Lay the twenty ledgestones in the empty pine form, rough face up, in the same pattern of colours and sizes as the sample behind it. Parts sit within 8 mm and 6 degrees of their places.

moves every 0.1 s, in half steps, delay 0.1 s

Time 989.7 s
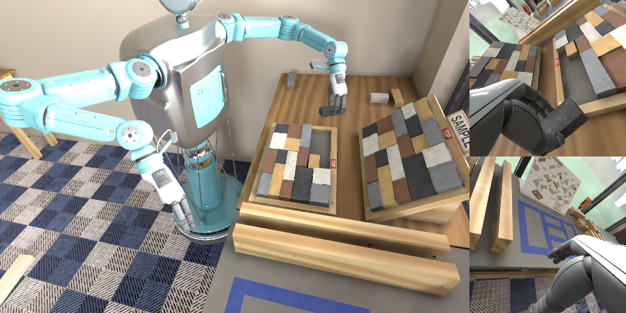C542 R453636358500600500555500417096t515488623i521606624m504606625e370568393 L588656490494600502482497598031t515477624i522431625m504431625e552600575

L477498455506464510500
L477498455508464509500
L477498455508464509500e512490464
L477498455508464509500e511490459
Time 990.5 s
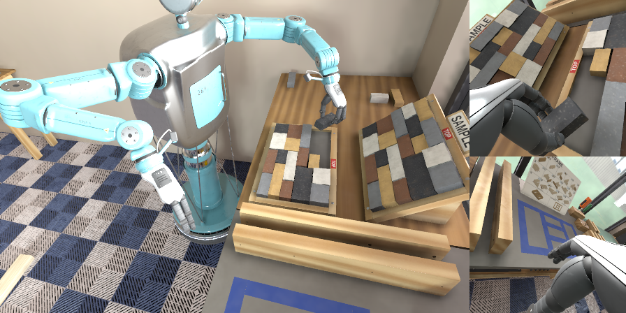C542 R453636358500600500555500417096t515488623i521606624m504606625e370569393 L578656472478597506437481575031t515477624i522431625m504431625e556597559

L477500455512466509500
L477498455514466508500
L478498457513466507500t504472491m500510497
L477500455513466507500
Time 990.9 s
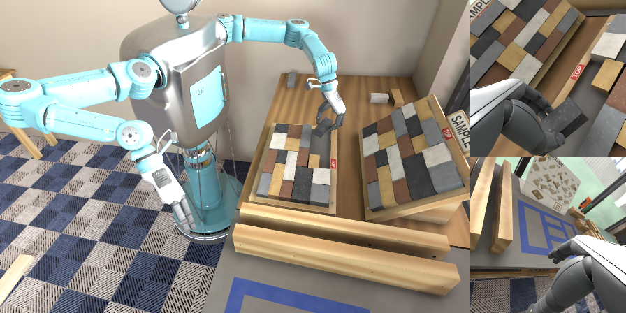C542 R453636358500600500555500417096t515488623i521606624m504606625e370569393 L573656462470595509422470555031t515477624i522431625m504431625e557597546

L476502458514468508500
L478502462515470506500
L483500470512476505500e487490443
L489500476508482502500
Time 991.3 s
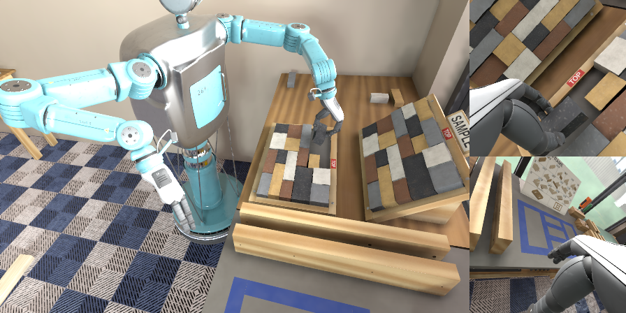C542 R453636358500600500555500417096t515488623i521606624m504606625e370569393 L568656455464593511414463535031t516477624i522431625m504431625e555597532

L495498487
hold
L500498500501500502500
hold
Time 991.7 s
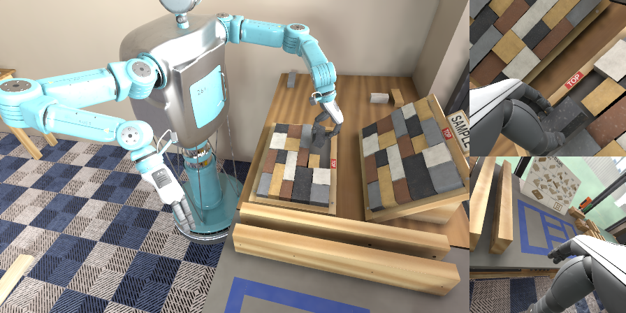C542 R453636358500600500555500417096t515488623i521606624m504606625e370568393 L567656452462592511412460526031t516477624i522431625m504431625e553596526

L500498500
hold
L501506502
L499520503499502498500
L499532503
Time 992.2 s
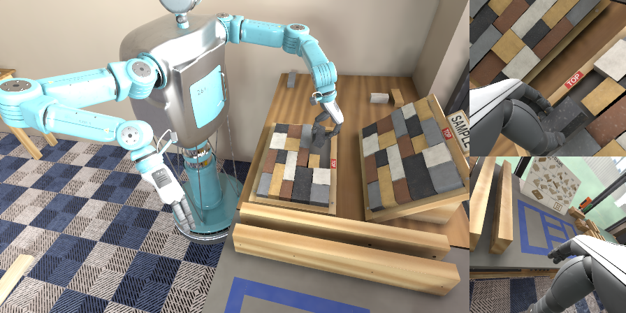C542 R453636358500600500555500417096t515488623i521606624m504606625e370568393 L567657452461592511412460526031t516477624i522431625m504431625e553596526

L498538501500502500500
L497536499
L495530496
L494522494
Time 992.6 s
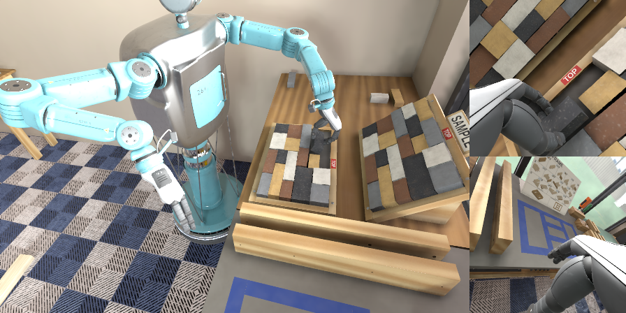C542 R453636358500600500555500417096t515488623i521606624m504606625e370568393 L566663452462592512412460527031t516477624i522431625m504431625e552600526

L496516493
L497510495
L498506497
L499502498
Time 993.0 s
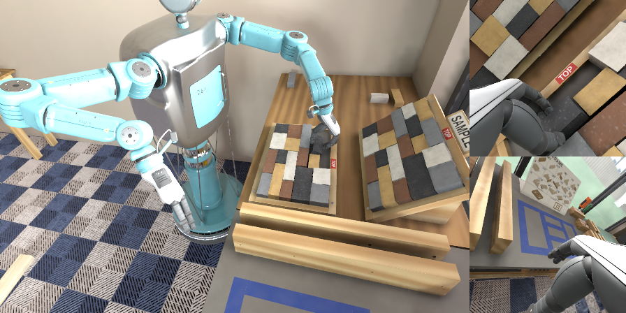C542 R453636358500600500555500417096t515488623i521606624m504606625e370568393 L566668451462592512412460527031t516477624i522431625m504431625e551602524

L500500500
Lt502472491
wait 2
L500502500t501485497i499509498m500505499
Lt501500500i500501500m500501500
Lt500501500i500499500m500499500
Lt500501500i500498500m500498500
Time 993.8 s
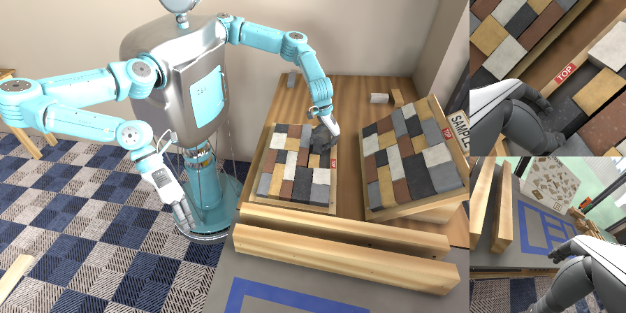C542 R453636358500600500555500417096t515488623i521606624m504606625e370568393 L565669451462592512412460527032t516478624i522431625m504431626e551602524

Lt500501500i500498500m500497500
Lt500502500i500497500m500497500
Lt499507500i500494500m500494500
Li500495500
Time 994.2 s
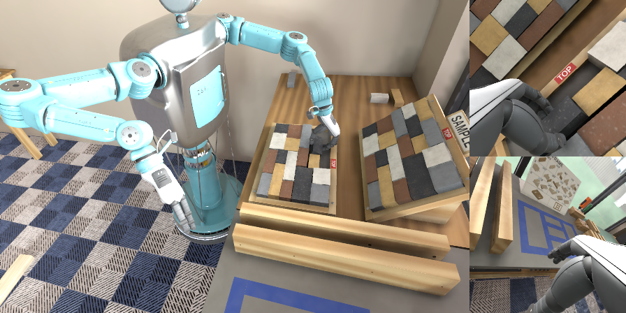C542 R453636358500600500555500417096t515488623i521606624m504606625e370568393 L565669451462592512412460527036t517479624i522428625m504428626e551602524

Lt498507500
Lt498507500
L498498501t498506500
L498494501t499501500
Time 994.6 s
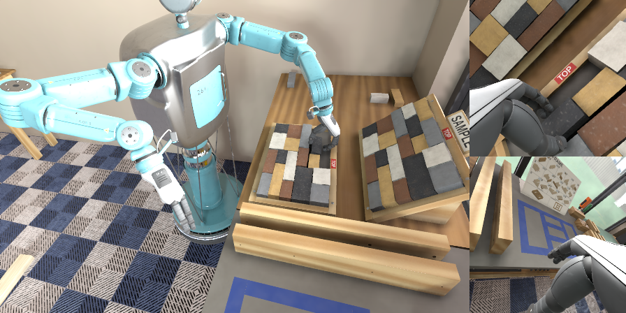C542 R453636358500600500555500417096t515488623i521606624m504606625e370568393 L565669451462592512412460527045t516483624i522423625m504423626e551602524

L495492503t500498500i499500500
L489494504t500497500
L486498503
L488500502
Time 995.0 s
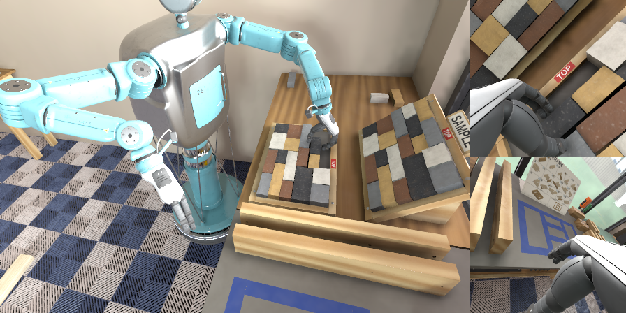C542 R453636358500600500555500417096t515488623i521606624m504606625e370568393 L564668451462592512412460527047t515485624i521423625m504423626e551602525

L492500502t500499500
hold
hold
Li501501500
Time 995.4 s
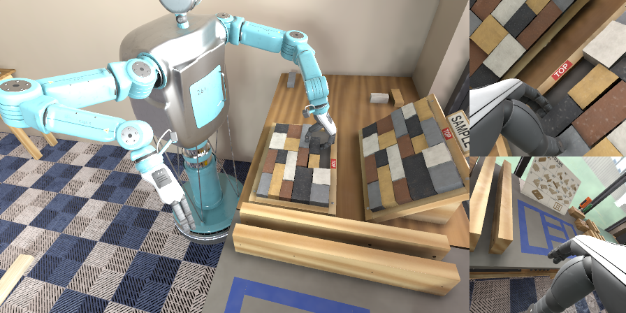C542 R453636358500600500555500417096t515488623i521606624m504606625e370568393 L562668452462592512412460527046t515484624i521423625m504423626e552602526

hold
L500496500t500503500i500497500m500497500
L503474498t500506500i500494500m500494500
L507454505e509470509
L505452541498500497500
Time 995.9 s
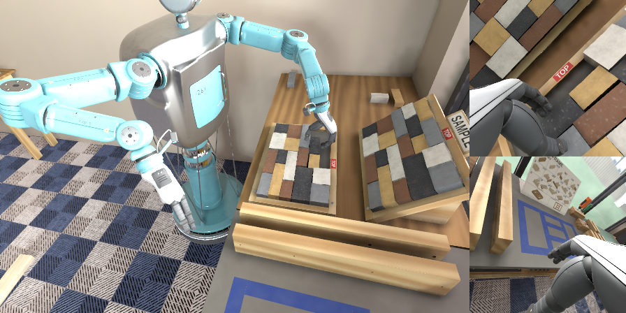C542 R453636358500600500555500417096t515488623i521606624m504606625e370568393 L563664452462592512412460527054t515487624i521419626m504418626e552601526

L503464583499500494500
L501480607498498492500
L499492613498498492500
L498500616498500492500e504490617
